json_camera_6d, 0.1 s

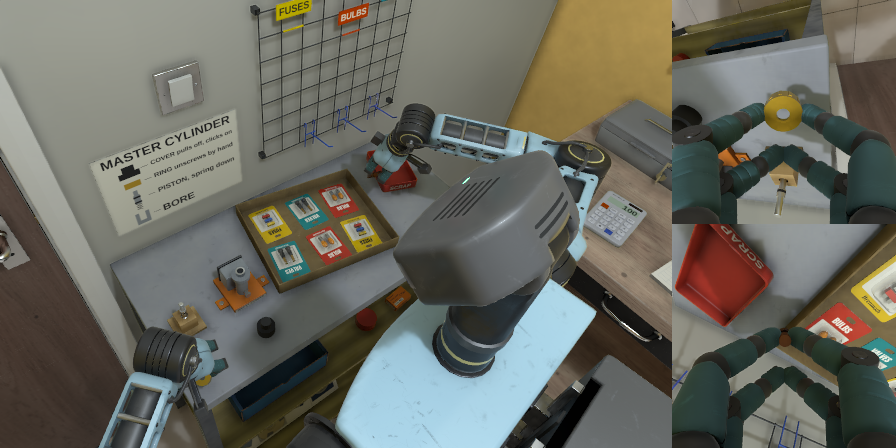R 98 -133 1182, -26 26 93, -48 80 -36, 3, tips 18 -9 131, 19 10 131, -19 6 130, -19 -5 130. L -249 259 902, -5 35 94, -91 38 -19, 22, tips 18 18 131, 19 -20 131, -19 -6 126, -19 6 126. Base. Camera 933, 8 -64 -76
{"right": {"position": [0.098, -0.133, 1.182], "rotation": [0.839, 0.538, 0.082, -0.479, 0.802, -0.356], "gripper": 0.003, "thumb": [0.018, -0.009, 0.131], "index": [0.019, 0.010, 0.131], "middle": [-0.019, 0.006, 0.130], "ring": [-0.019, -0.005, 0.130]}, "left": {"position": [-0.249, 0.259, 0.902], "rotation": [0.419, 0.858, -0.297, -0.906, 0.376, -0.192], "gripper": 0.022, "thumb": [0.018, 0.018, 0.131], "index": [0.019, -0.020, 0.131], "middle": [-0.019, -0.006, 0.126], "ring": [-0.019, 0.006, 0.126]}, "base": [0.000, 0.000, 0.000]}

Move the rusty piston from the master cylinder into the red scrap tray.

{"right": {"position": [0.141, -0.176, 1.244], "rotation": [0.461, 0.884, -0.077, -0.856, 0.420, -0.301], "gripper": 0.000, "thumb": [0.018, 0.003, 0.126], "index": [0.019, -0.008, 0.122], "middle": [-0.019, -0.008, 0.123], "ring": [-0.019, 0.008, 0.123]}, "left": {"position": [-0.249, 0.259, 0.902], "rotation": [0.419, 0.858, -0.297, -0.906, 0.377, -0.192], "gripper": 0.008, "thumb": [0.018, 0.003, 0.125], "index": [0.020, 0.004, 0.120], "middle": [-0.019, 0.003, 0.122], "ring": [-0.019, -0.003, 0.122]}, "base": [0.000, 0.000, 0.000]}
